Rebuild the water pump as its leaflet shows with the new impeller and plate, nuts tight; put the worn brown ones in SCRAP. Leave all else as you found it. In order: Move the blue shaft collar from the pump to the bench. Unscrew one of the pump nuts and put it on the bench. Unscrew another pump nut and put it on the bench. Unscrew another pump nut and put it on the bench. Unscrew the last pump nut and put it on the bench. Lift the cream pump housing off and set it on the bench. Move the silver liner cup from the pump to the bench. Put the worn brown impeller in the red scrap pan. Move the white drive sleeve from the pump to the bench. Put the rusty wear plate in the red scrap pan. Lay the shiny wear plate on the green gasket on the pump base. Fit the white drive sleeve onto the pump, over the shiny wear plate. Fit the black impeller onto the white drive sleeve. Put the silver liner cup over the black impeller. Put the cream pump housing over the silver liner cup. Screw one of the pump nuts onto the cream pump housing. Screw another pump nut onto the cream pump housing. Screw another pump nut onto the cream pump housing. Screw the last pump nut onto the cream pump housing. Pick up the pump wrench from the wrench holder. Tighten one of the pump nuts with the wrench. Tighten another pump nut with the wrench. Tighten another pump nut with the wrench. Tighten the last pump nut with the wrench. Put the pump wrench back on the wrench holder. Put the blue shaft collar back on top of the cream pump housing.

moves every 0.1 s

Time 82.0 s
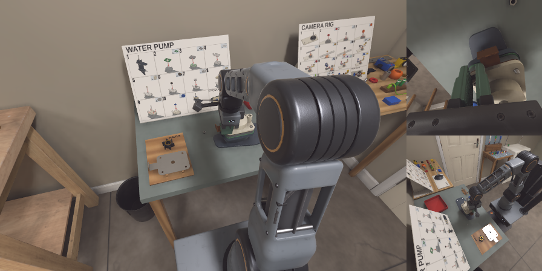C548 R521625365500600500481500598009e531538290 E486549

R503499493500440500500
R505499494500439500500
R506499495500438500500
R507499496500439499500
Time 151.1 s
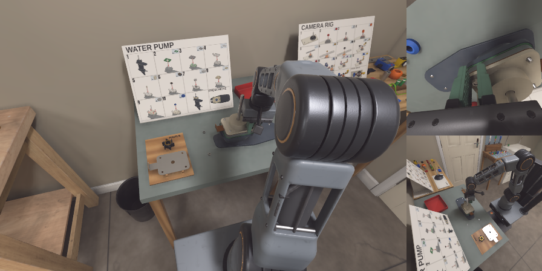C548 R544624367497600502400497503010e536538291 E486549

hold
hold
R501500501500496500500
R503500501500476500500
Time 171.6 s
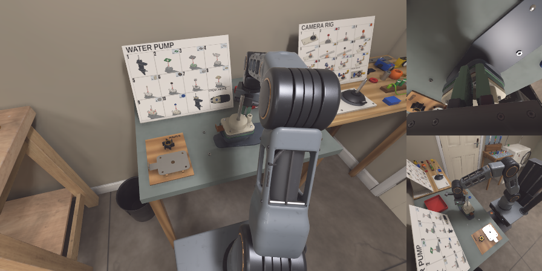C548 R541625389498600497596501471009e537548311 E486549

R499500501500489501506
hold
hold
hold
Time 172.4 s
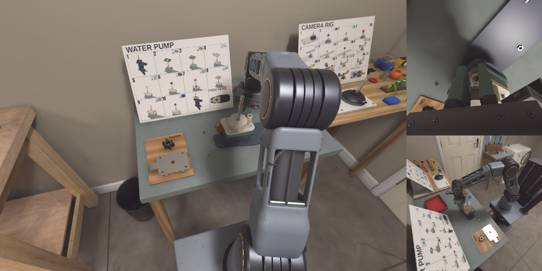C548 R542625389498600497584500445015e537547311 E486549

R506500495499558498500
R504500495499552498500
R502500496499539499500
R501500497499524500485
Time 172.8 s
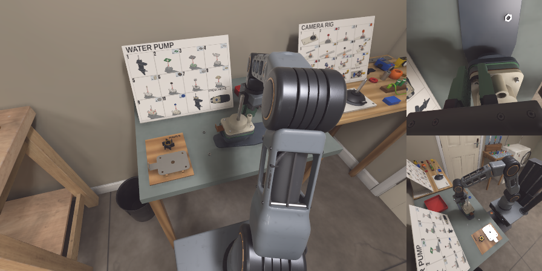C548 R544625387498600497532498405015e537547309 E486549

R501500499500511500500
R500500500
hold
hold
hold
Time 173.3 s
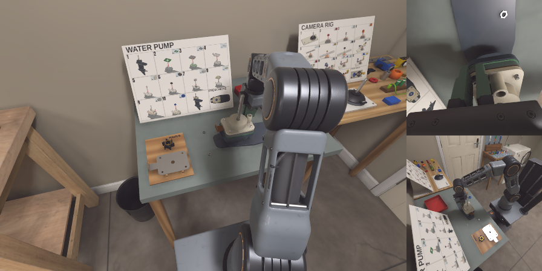C548 R544625387498600498527498404009e538546309 E486549

R499500502500487500500
R498500505501464501500
R496500506501447501500
R495500505501442501500
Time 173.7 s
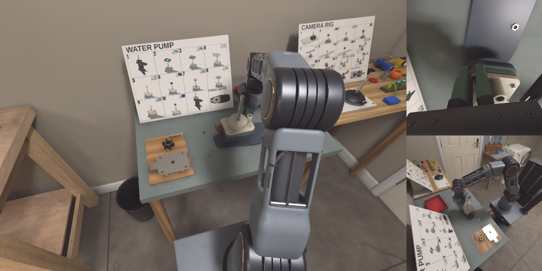C548 R543625388498600497565499424009e537547310 E486549

R495500504501449502500
R496500502501461502500
R497500501501475501510
R499500501501489501506
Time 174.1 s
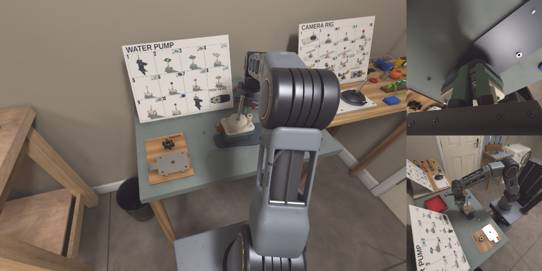C548 R541625389498600497596501473009e537548311 E486549

R500500500
hold
hold
hold
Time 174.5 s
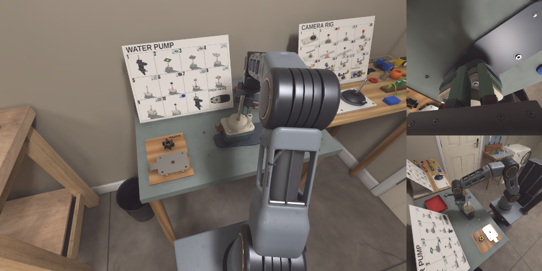C548 R541625389497600497597502476015e537548311 E486549

R501500499500513499500
R504500498499535499500
R505500497499552499500
R506500495499558498500
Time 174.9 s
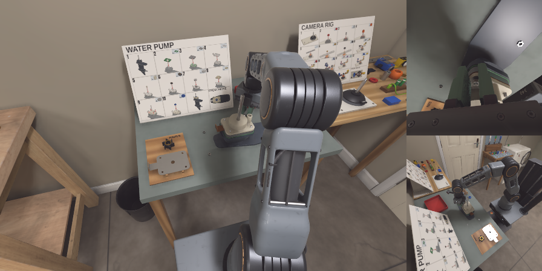C548 R542625388497600497578500437015e537547311 E486549

R504500495499552498500
R503499496499540499500
R501500497499525500485
hold
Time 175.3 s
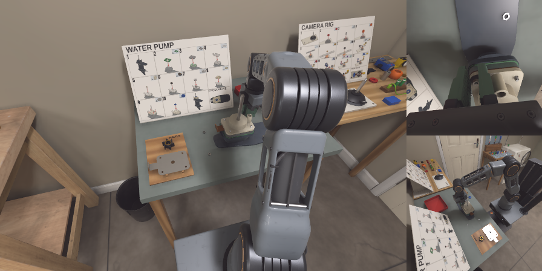C548 R544625387498600497529498404015e538546309 E486549

hold
R500500500500500500500
hold
hold
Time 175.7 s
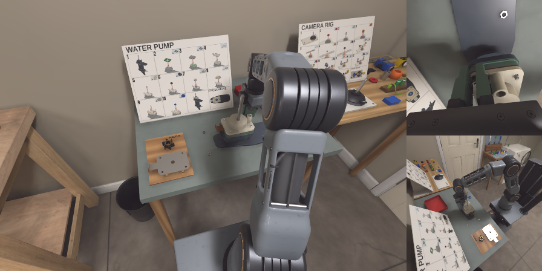C548 R544625387498600497527498404009e538546309 E486549

R499500502500487500500
R498500505501465501500
R496500506501448501500
R495500506502442502500
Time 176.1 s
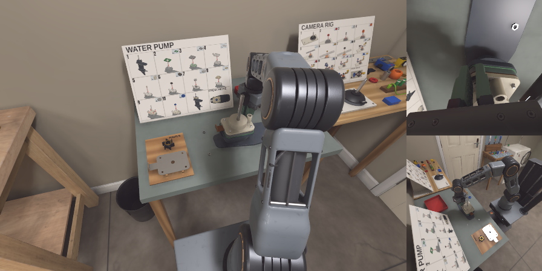C548 R543625388498600497565499424009e537547310 E486549

R495500504502448502500
R496500503501461501500
R497500501501476501510
R499500501501489501506
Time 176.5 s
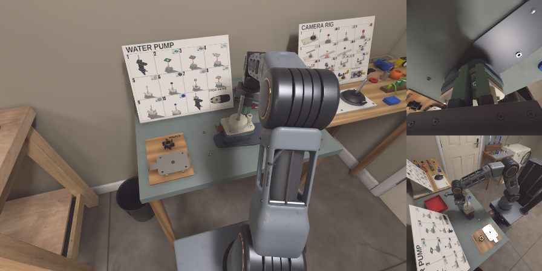C548 R541625389498600497596501473009e537548311 E486549

hold
R500500500500500500500
hold
hold
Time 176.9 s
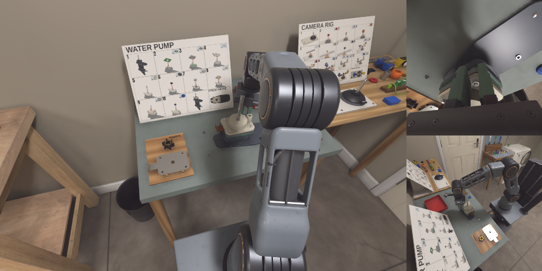C548 R541625389498600497597501476015e537548311 E486549

R502500499500513500500
R504500498499536499500
R506500497499553499500
R505500495499558498500
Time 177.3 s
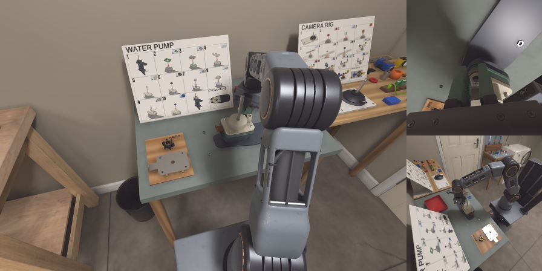C548 R542625388498600497577500437015e537547311 E486549

R504499495499551499500
R503499496499539499500
R502500498499525499485
hold
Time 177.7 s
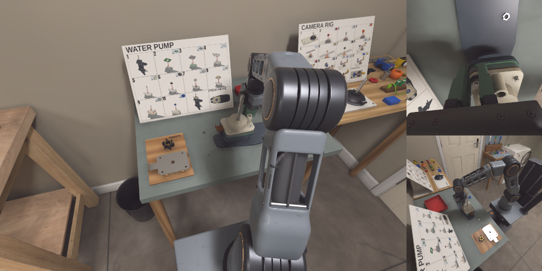C548 R544625387498600497530498404015e537546309 E486549

hold
R500500499500500500500
hold
hold
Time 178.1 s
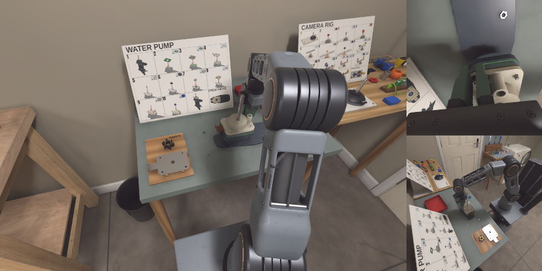C548 R544625387498600497527498404009e537546309 E486549

R499500502500487501500
R497500505501464501500
R496500506501448501500
R494500505502442502500
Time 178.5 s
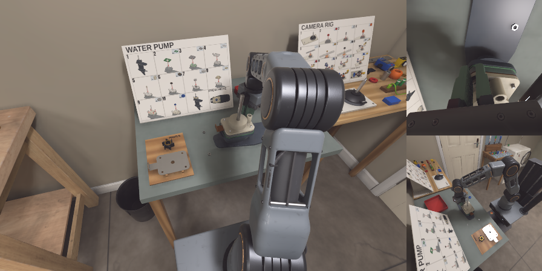C548 R543625388498600497565499424009e537547310 E486549

R494500504502448502500
R495500502501461502500
R497500501500476501500
R499500500500489501500
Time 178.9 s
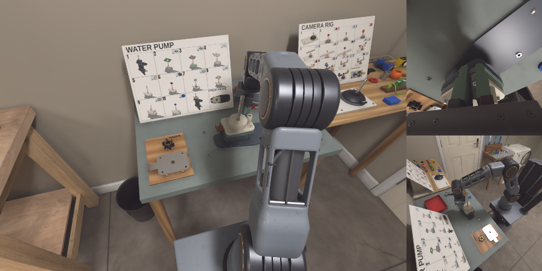C548 R541624389498600497596501473009e537548311 E486549

hold
hold
R500500500500500500510
R500500500500500500506
hold
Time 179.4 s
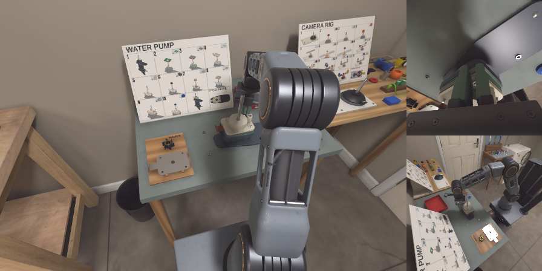C548 R541624389498600497597502476009e537548311 E486549

hold
hold
hold
R501500500500504500500
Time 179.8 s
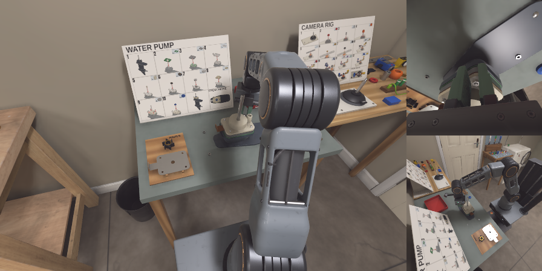C548 R541625389498600497597502475015e537548311 E486549

R503500499500524499500
R505500497499546499500
R505500495499557498500
R505500495499556498500
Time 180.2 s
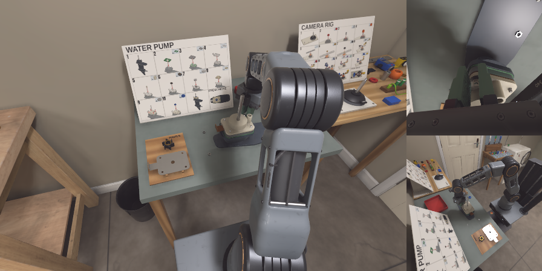C548 R543625388498600497563499422015e537547310 E486549

R504500496499546499500
R502500497499532500485
R501500498499517500500
hold
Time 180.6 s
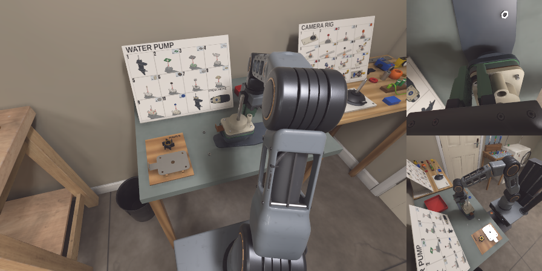C548 R544625387497600497527498404010e538546309 E486549

hold
hold
hold
R500500501500496500500
R498500503501477500500
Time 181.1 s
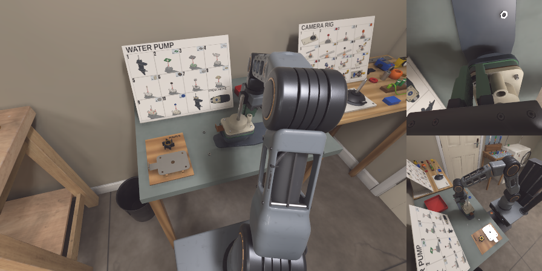C548 R544625387498600497529498404009e538546309 E486549

R497500505501455501500
R495500506501443502500
R494500505502443502500
R495500503502454502500
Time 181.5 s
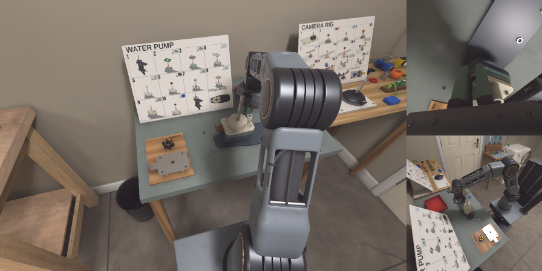C548 R542625389498600497585500448009e537547311 E486549

R496500502501468501510
R498500501500483501506
hold
hold
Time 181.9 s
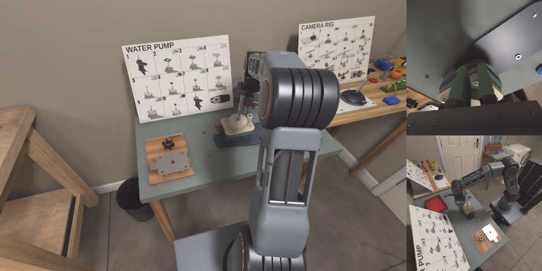C548 R541625389498600497597501476018e537548311 E486549

R501500500500504500500
R503500498500524499500
R505500497499546499500
R506500496499557499500
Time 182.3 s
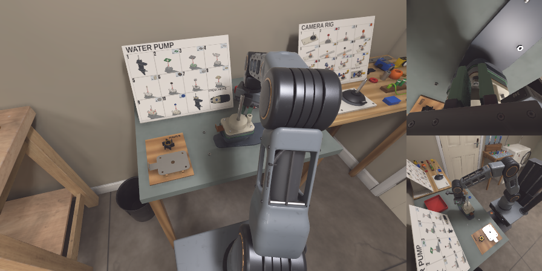C548 R542625389498600497584500446015e537547311 E486549

R505500495499557498500
R503499495499546498500
R502499497499532499485
R501500498499517500500
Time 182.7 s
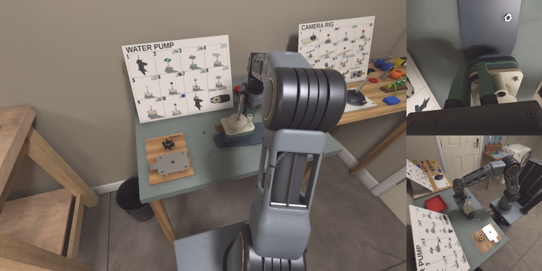C548 R544624387498600497532498405015e538546309 E486549

R500501499500506500500
hold
hold
hold
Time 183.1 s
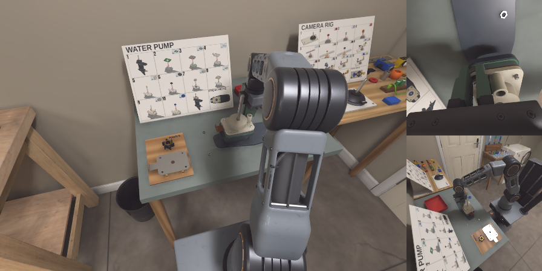C548 R544624387498600498527498404009e537546309 E486549

R500500501500496500500
R498500503500476501500
R497500505501455501500
R495500506501444502500
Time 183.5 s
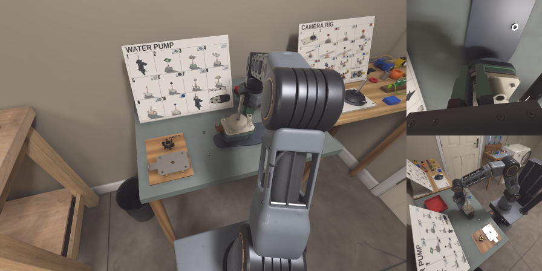C548 R543624388498600497565499424009e537547310 E486549

R494500505502444502500
R495500503502454502500
R496500502501468501510
R498500501500483501506
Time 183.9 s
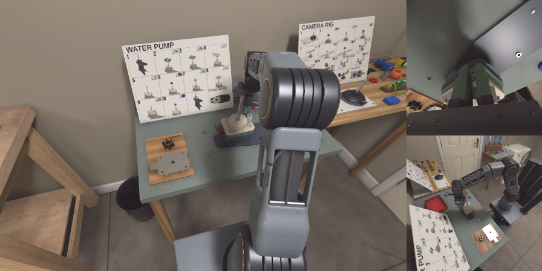C548 R541624389498600497596501474009e537548311 E486549

hold
hold
R501500500500504500500
R503500498500524499500
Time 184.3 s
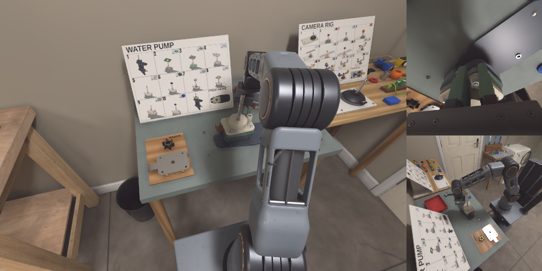C548 R541624389498600497595501470015e537548311 E486549

R505500497499545499500
R505500496499556498500
R505500495499557498500
R504500495499546499500
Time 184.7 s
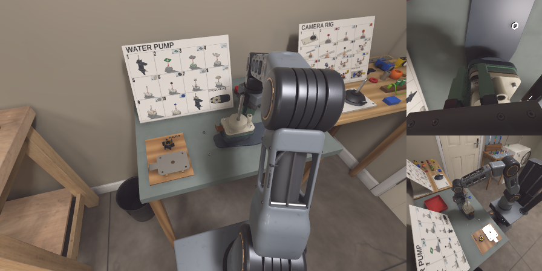C548 R543624387498600498547499412015e537547310 E486549

R503500496499532500485
R501500498499517500500
hold
hold
